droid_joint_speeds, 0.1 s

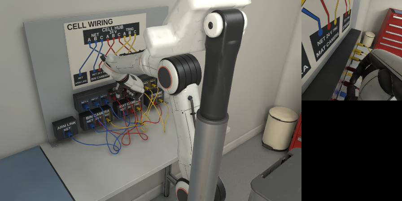R joints 4 15 95 -58 63 99, 709 -156 156, 40 6 -91, -2 -100 -7, 0, tips 25 53 154, 26 78 157, 9 64 89, -15 62 79, -31 60 72. Torso joints 429. Base. Camera -288 468 772, 69 -55 -47, -62 -79 1

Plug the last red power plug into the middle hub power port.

[0.00, 0.06, -0.10, 0.04, 0.10, -0.12, 1.00, 0.000, 0.000, 0.000, 0.000, 0.000, 0.000, 0.000, 0.000, 0.000, 0.000, 0.000, 0.000, 0.000, 0.000, 0.000, 0.000, 0.000, 0.000, 0.00]
